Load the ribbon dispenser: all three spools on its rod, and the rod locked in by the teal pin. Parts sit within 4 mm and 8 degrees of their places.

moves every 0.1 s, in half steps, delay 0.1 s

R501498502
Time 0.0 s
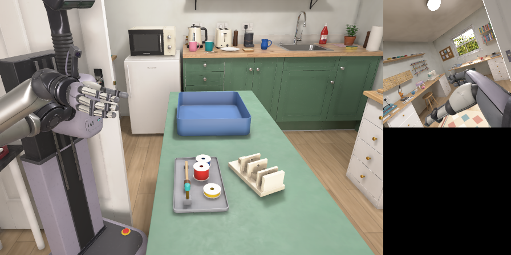C525 R465543376598519502505481402081t513490603i518589604m503590605r489590602e359579384

Rm500499500
Ri498500500m500484499r500491501
Ri496500500m500463488r500464495
Ri496500500m501452468r502446473
Ri497500500m502463463r502455456
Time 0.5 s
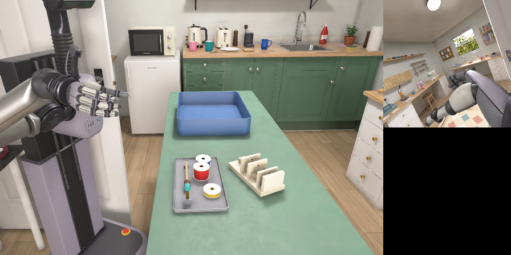C525 R465542376598519502505481402074t513490603i515589604m503564600r489568602e359579384

Rm502482471r502478459
Rm501495487r501496477
Rm500498494
Rm500500496r500500497
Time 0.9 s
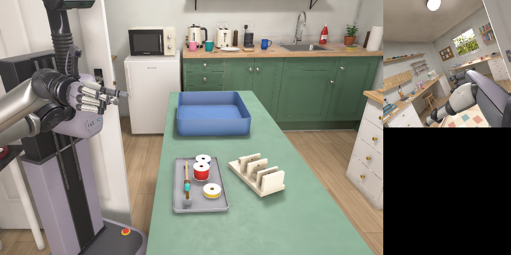C525 R465542376598519502505481402061t513490603i513589604m505537566r491534558e359579384

R501494502
R500482502e500484500
R500464502e498466500
R500446502e500450500
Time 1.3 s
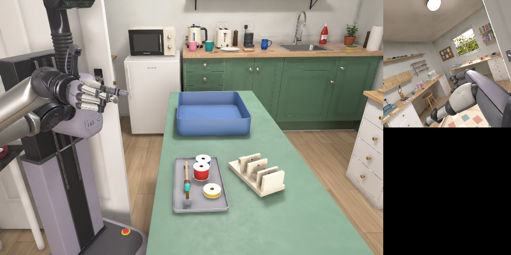C525 R465541376598519502505481402061t513489603i513589604m505537563r491534556e359578384

R501434502e502442499
R501438502e502444499
R501442502e500446500
R501448502e498448500
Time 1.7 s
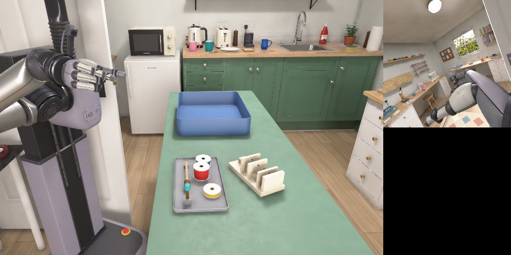C525 R465530376598519501505481402061t513489603i513589604m505537563r491534555e360569384

R501446502e498446500
R501450502e498448501
R501462502e496458501
hold
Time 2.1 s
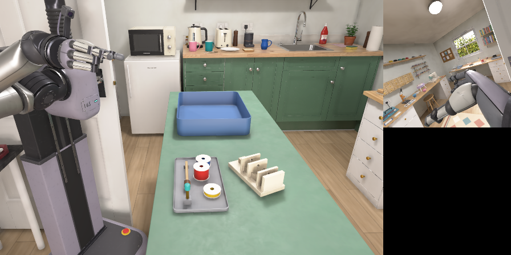C525 R465522376598519502505481402061t513489603i513589604m505537563r491534555e360559384

hold
hold
hold
hold
B501501502
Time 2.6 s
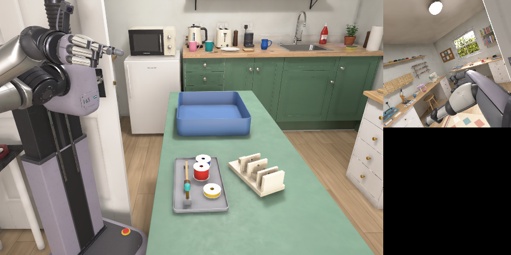C525 R465520376598519502505481402061t513489603i513589604m505537563r491534555e359556384

B503504511
B507510526
B512516543
B516522557
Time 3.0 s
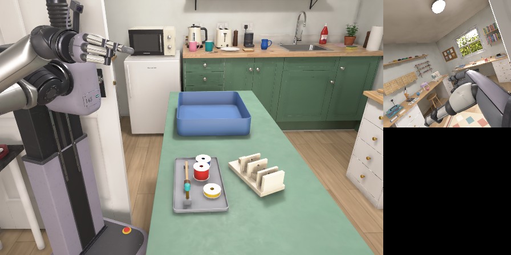C525 R473520382598519507510481402061t513489603i513589604m505537563r491534555e365556384

B518526566
B518528570
R499498504 B518527569
B517525564
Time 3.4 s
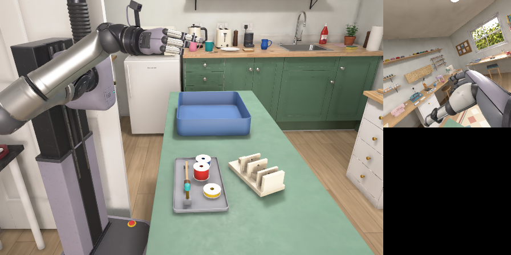C525 R505520410595519525529481406061t513489603i513589604m505537563r491534555e395556390

B515521555
B511516543
B507510527
hold
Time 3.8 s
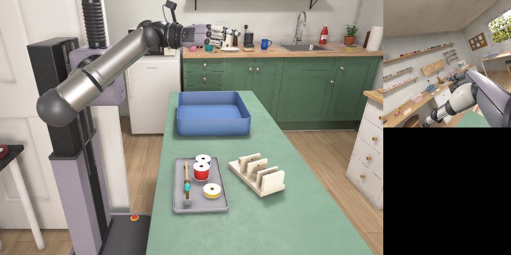C525 R525520435590520539543481412061t513489603i513589604m505537563r491534555e421556400

hold
hold
hold
hold
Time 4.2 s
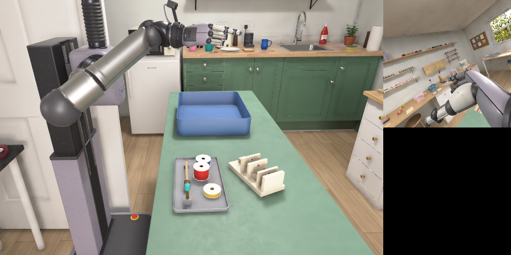C525 R524520435590519540543481412061t513489603i513589604m505537563r491534555e424557402

hold
hold
hold
R507504498t500505501i500495501
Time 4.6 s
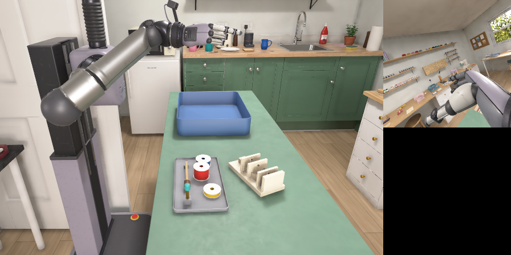C525 R525520436590519540543481412061t513489603i513589604m505537563r491534555e424556402

R516512494t500506501i500494501
R530528485500498502500t500515503i500486503m500500499r500500499
R540544479499496506500t500505500i500495500m500500499r501500500
R539568476498492510500t500511501i500489501r500500499
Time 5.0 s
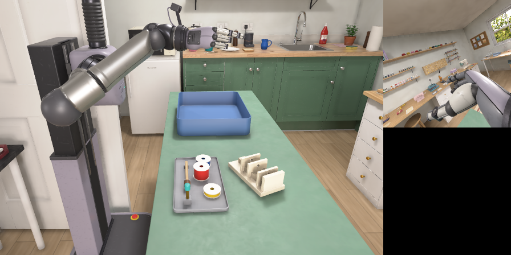C525 R528523434589520540544481412047t513499605i513579606m505537562r491534555e424557402

R529588480497488514500t501524500i501476499m500500498r500500498
R510608492496484516500t500502500i500497500m500500501r500500501
R491618502494482517500t500493499i499509499r500500501
R476624513494482517500
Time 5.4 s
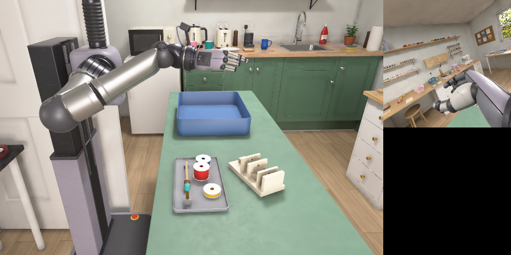C525 R532539431584528546551483416027t513512606i513566606m505537562r492534555e422561402

R467624517496482517500
R460622521496484516500
R457622525496484516500
R455622526494484515500
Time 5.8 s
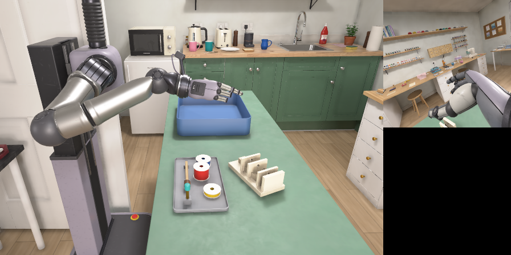C525 R527558433577536553560486421046t513500605i512579605m505537563r492534555e413571403

R455622526494482515500
R455620526496482516500
R456620528496482516500
R456620528496482516500
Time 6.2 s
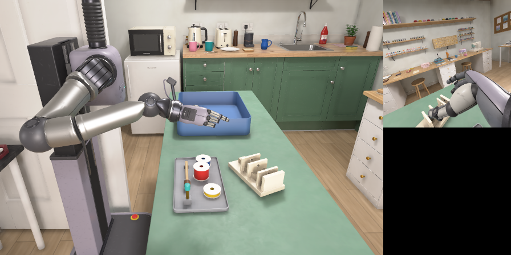C525 R518582438567544559570490429046t513499605i512579605m505537563r492534555e403578407

R458622529496482516500e463510516
R460620529497482514500e472504512
R462618528497482514500e484500506
R469610525495482513500
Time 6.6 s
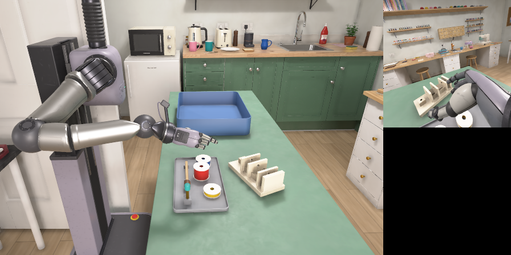C525 R511603443557551565577494437046t513499605i512579605m505537563r492534555e396579410

R475600525495484513500
R485582521497486512500
R492566517498490510500
R499544512499492506500
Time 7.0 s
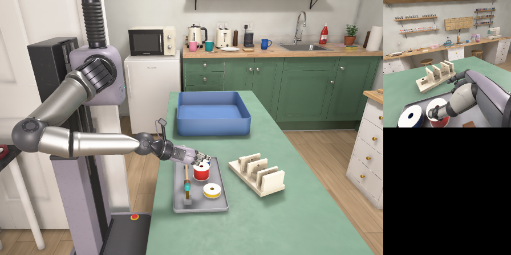C525 R506620447547556569583499445046t513499605i512579605m505537563r492534555e396579409

R500528508
R501514504
hold
R501502502
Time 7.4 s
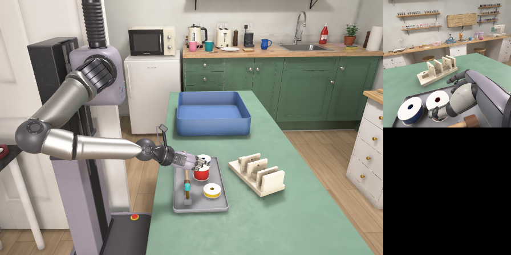C525 R506625448544557569585500447046t513499605i512579605m505537563r492534555e398579409

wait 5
R501498502
R501498504
hold
hold
hold
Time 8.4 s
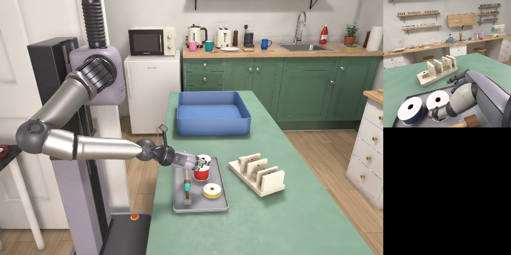C525 R506625448544557569585500447046t513499605i512579605m505537563r492534555e399580409

R501504502
R503512505
R505524505
R504534507
R506540508
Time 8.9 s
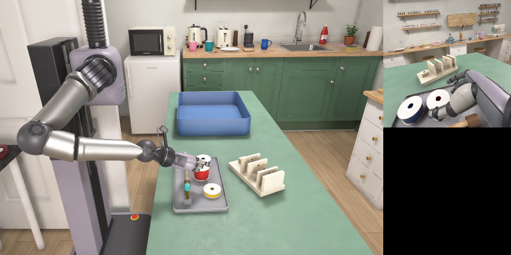C525 R506627449544557569585500447046t513499605i512579605m505537563r492534555e399581409

R506542510
R506540510
R504534509t500504500i500496500
R502524507t500511500i500489500
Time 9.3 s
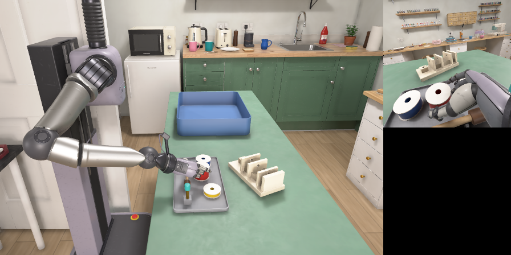C525 R507634450544557569585500447046t513499605i512579605m505537563r492534555e400587411

R503514505t500511500i500489500
Rt500502500i500498500m500500499
R501502502t500505500i501495500m500500498r500500499
Rt500512500i501488500m500500497r500500497
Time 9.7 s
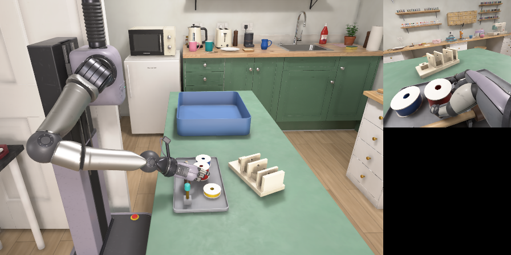C525 R508637451544557569585500447037t513506605i512572605m505537562r492534555e401589412

Rt500516499i501485499
Rt500517498i501483498m500500497
Rt500518498r500500498
Ri501483498m500500497r500500498
Rr500500498
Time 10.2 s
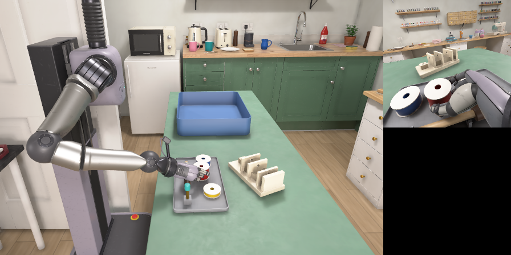C525 R508637451544557569585500447034t513508605i513571605m505537558r492534552e401589412

Rm500500497r500500498
hold
R500498502m500500498r500500498
R500492502m500500498r500501498
R501480502498500501500
R503466503494498501500
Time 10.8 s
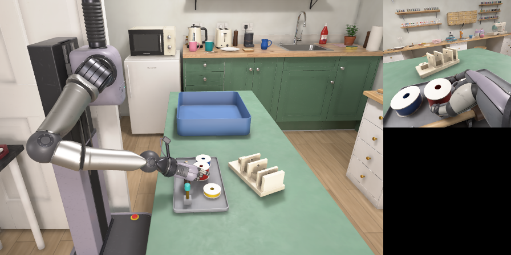C525 R508637451544557569585500447034t513508605i512570605m505537555r492534549e401589412

R505454503486496499500t502517498m500501499r500501499
R510448502478494497500e503478488
R516446502470492497500
R522448503462490495500
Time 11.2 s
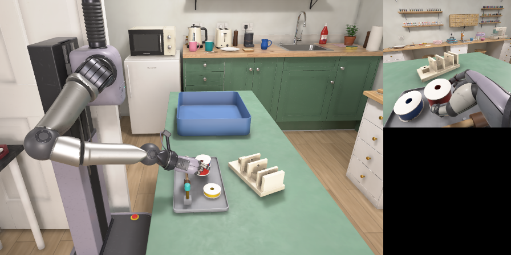C525 R508630451543562566585496448034t513508605i512570605m505538553r492535547e401585410

R528450503456488495500
R536452503454488495500
R543454502451488496500
R547456503453486497500
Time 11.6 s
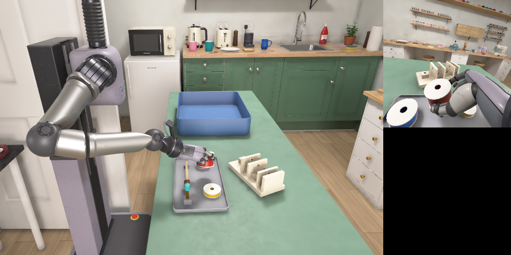C525 R513622450541575552588482457034t513508605i512570605m505538553r492536547e407580407

R549458502453486499500
R551462500453486499500
R554464497452488501500e617342493
R557464495452488501500e618332514
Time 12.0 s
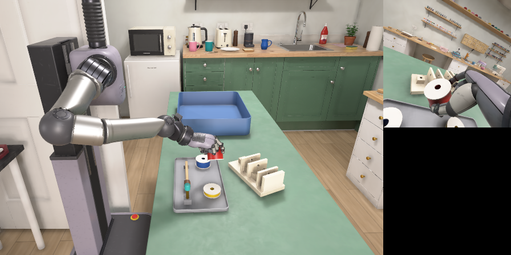C525 R521616450538586533591471471034t513508605i512570605m505538553r492536547e421568402

R557466501454486503500t500517498i502483498e616350538
R558468506454484503500
R559470504454484503500
R561472502452484505500
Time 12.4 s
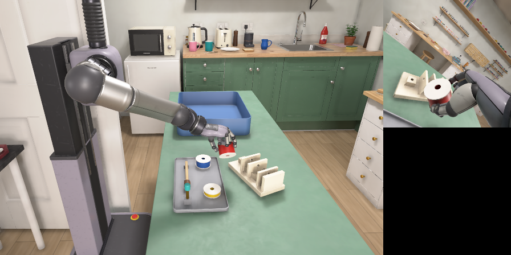C525 R530611448535593511593466487034t513508605i512570605m505538553r492536547e441541407

R561474502453484505500
R561478502453484507500
R559482502453484507500
R558484500453484507500
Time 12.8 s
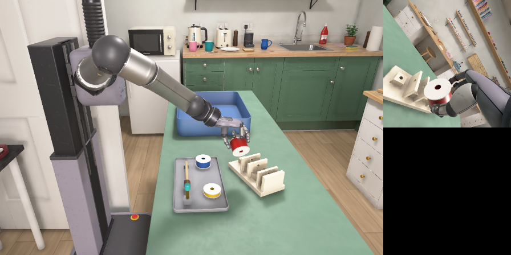C525 R541607447533594488595468505034t513508605i513570605m505538553r492536547e454527418

R556488499454484510500
R556492499454484510500
R553498503454484512500e555482589
R547506503454484512500e553494587
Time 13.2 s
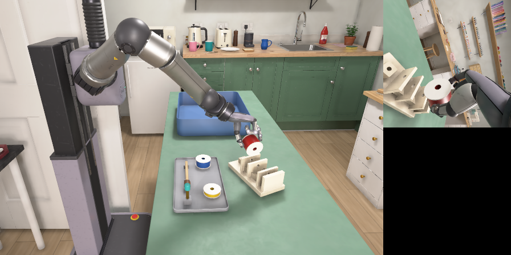C525 R551605446530589466595477522034t513508605i513570605m505538553r492536547e465520434

R540514504456484512500e548502582
R531522501458484511500e545510577
R522528503465486510500e538518563
R514532503473488508500
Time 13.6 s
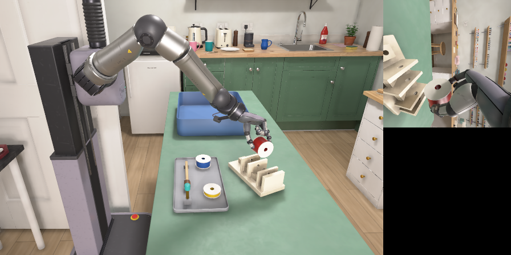C525 R559607446528579446593491536034t513508605i513570605m505538553r492536547e474519448

R507528504482492506500
R502520500489496503500
R500512502
R498506501
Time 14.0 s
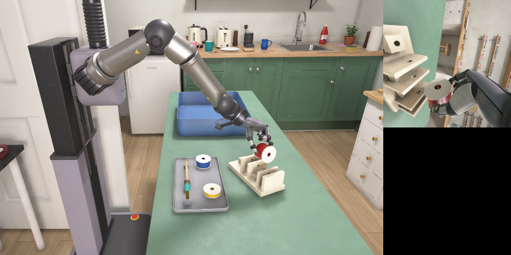C525 R561612445528573438591500541034t513508605i513570605m505538553r492536547e478523454

hold
hold
hold
hold
hold
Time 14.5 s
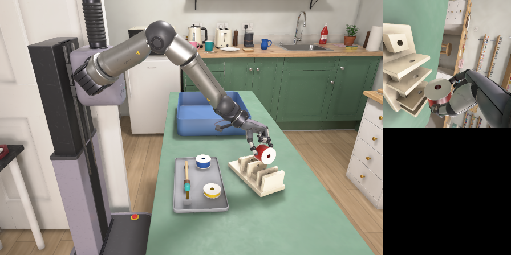C525 R561613445528572437591501541034t513508605i513570605m505538553r492536547e479523455

R497496503
R495496503
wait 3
R497506503499500498500
R497514503499502498500
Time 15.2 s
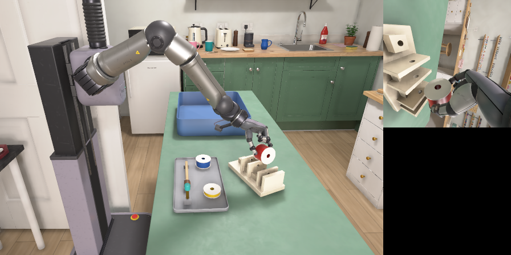C525 R560613445528572437591501541034t513508605i513570605m505538553r492536547e478523455

R495522503499502498500
R497520503
R497516505
R497508505
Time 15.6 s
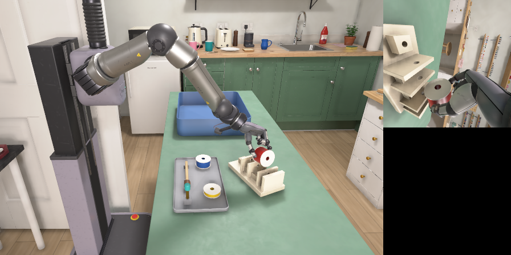C525 R560616446528572436591500541034t513508605i513570605m505538553r492536547e480526454

R496502507502500500500
R496502507
R497504503505500503500t502517498
R498506500509500504500
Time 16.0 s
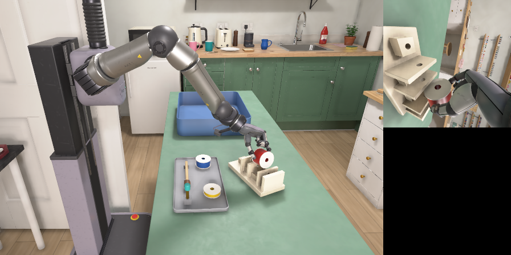C525 R560617446528572437591500541034t513508605i513570605m505538553r492536547e480526454

R501506496513500505500
R501508494515500506500
R501512494513500505500
R501516494511500505500
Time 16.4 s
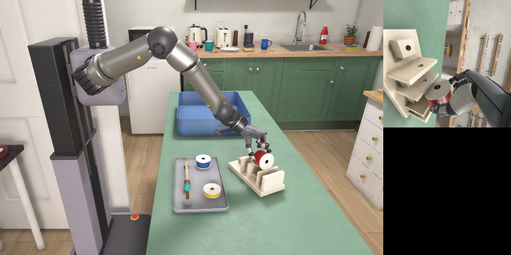C525 R560619446526577442591500541034t513508605i513570605m505538553r492536547e480527452

R501522496507500504500
R500528498505500503500
R500530500
R500526502
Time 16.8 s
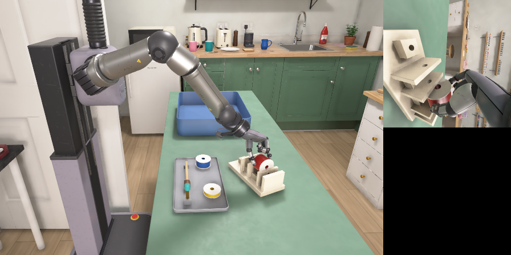C525 R560623445524581446591500541034t514508605i513570605m505538553r492536547e481530450

R498520501
R497512503t500513499i501487499
R497506503t500504500i500496500
Rt500499500i500501500
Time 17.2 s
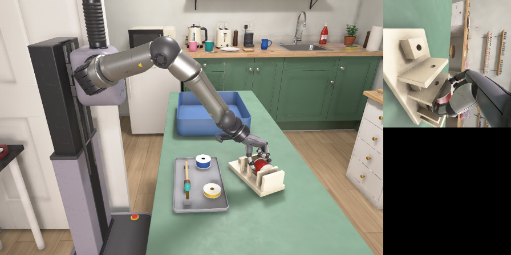C525 R560627445523581446591500541034t514508605i513570605m505538553r492536547e482534450

R498500501t500498500i500502500
Rt500497500i500503500
Rt500496500i500504500
Rt500494500i500507500m500499504r500499504
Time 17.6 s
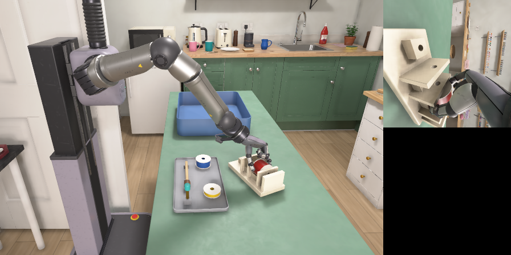C525 R560628445524581446591500541039t513505605i512574605m505538553r492536547e482534449

Ri500505500m500500505r500498505
Rt499497500m500500505r500498506
R500494502m500500505r500499505
R500488502m500499504
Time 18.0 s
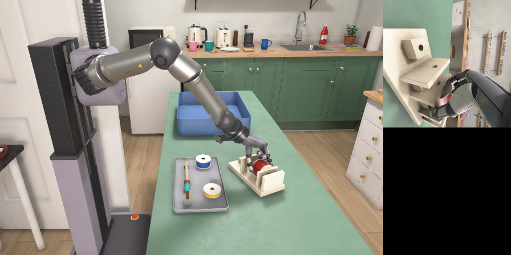C525 R560628445524581446591500541046t513500605i512579606m505538557r492534552e482534449

R500478502500502498500m500499504
R497466503502504499500
R496458501509510498500e486470497
R492454500514518495500
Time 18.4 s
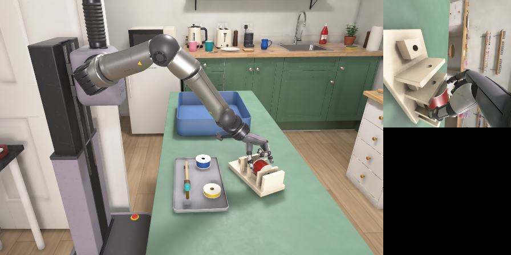C525 R560624445523581447592499539046t512499605i512579606m505536562r492534555e481532450

R486460497518526494500
R483464496523532491500
R479470493525536490500
R473476491527536490500
